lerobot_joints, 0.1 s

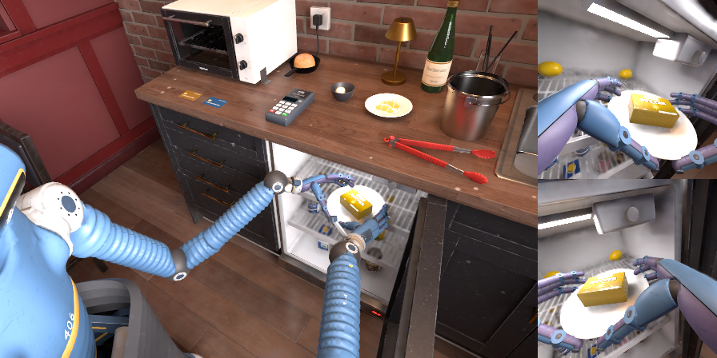R joints 89 11 -93 75 9 -21 135, 900 298 647, 8 86 -50, 99 -1 15, 116, tips 13 -29 138, 26 143 127, 6 134 140, -15 115 137. L joints 32 13 13 104 32 -53 45, 871 381 647, 60 -62 -50, -77 -62 -15, 116, tips 14 29 138, 25 -143 127, 6 -133 140, -14 -115 137. Torso joints 151. Camera 551 -397 1533, 8 73 -67, 98 -19 -9
{"right_j1.pos": 88.8, "right_j2.pos": 10.8, "right_j3.pos": -93.5, "right_j4.pos": 75.3, "right_j5.pos": 9.2, "right_j6.pos": -21.1, "right_j7.pos": 135.4, "right_grip.pos": 100, "right_thumb_x.pos": 13.1, "right_thumb_y.pos": -29.1, "right_thumb_z.pos": 137.6, "right_index_x.pos": 25.5, "right_index_y.pos": 142.6, "right_index_z.pos": 127.3, "right_middle_x.pos": 5.8, "right_middle_y.pos": 133.8, "right_middle_z.pos": 140.3, "right_ring_x.pos": -15.0, "right_ring_y.pos": 115.3, "right_ring_z.pos": 136.7, "left_j1.pos": 32.1, "left_j2.pos": 13.2, "left_j3.pos": 12.6, "left_j4.pos": 103.6, "left_j5.pos": 31.7, "left_j6.pos": -53.3, "left_j7.pos": 44.6, "left_grip.pos": 100, "left_thumb_x.pos": 14.3, "left_thumb_y.pos": 28.8, "left_thumb_z.pos": 137.8, "left_index_x.pos": 25.3, "left_index_y.pos": -143.0, "left_index_z.pos": 127.3, "left_middle_x.pos": 5.8, "left_middle_y.pos": -133.0, "left_middle_z.pos": 140.4, "left_ring_x.pos": -14.4, "left_ring_y.pos": -114.6, "left_ring_z.pos": 136.9, "t1.pos": 151.3}

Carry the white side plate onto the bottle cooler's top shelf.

{"right_j1.pos": 90.4, "right_j2.pos": 6.0, "right_j3.pos": -95.9, "right_j4.pos": 65.0, "right_j5.pos": 11.3, "right_j6.pos": -14.5, "right_j7.pos": 135.6, "right_grip.pos": 100, "right_thumb_x.pos": 13.9, "right_thumb_y.pos": -27.1, "right_thumb_z.pos": 138.7, "right_index_x.pos": 25.2, "right_index_y.pos": 142.3, "right_index_z.pos": 127.2, "right_middle_x.pos": 4.9, "right_middle_y.pos": 133.9, "right_middle_z.pos": 140.3, "right_ring_x.pos": -11.0, "right_ring_y.pos": 109.3, "right_ring_z.pos": 138.2, "left_j1.pos": 35.9, "left_j2.pos": 13.7, "left_j3.pos": 11.9, "left_j4.pos": 97.3, "left_j5.pos": 31.6, "left_j6.pos": -50.9, "left_j7.pos": 43.4, "left_grip.pos": 100, "left_thumb_x.pos": 15.0, "left_thumb_y.pos": 26.8, "left_thumb_z.pos": 138.8, "left_index_x.pos": 25.2, "left_index_y.pos": -142.8, "left_index_z.pos": 127.7, "left_middle_x.pos": 5.3, "left_middle_y.pos": -133.1, "left_middle_z.pos": 140.5, "left_ring_x.pos": -10.3, "left_ring_y.pos": -109.9, "left_ring_z.pos": 137.6, "t1.pos": 153.0}
